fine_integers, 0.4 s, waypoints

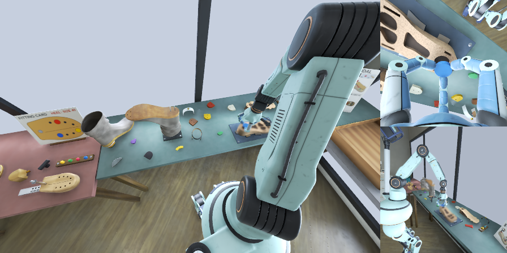R 303 -289 75, -1 1 -100, 17 99 0, 32, tips 0 -25 132, 21 11 132, -21 11 132. Base. Camera 38 183 717, 51 -21 -84, -38 -93 0
30252,-28900,7486,-2611,-31215,-72,3215,0,-2472,13187,2076,1145,13199,-2085,1149,13185,0,0,0

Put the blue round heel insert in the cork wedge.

30361,-29161,6686,-2475,-31301,-36,2968,0,-2400,13151,1956,1079,13128,-1966,1085,13116,-1,0,1
